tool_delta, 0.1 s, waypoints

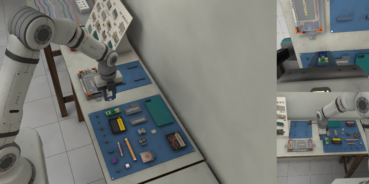R -109 909 869, 0 100 -1, 92 0 39, 29. Camera 965, 1 71 70, 100 -2 0

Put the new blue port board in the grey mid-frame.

R581467504500501495496
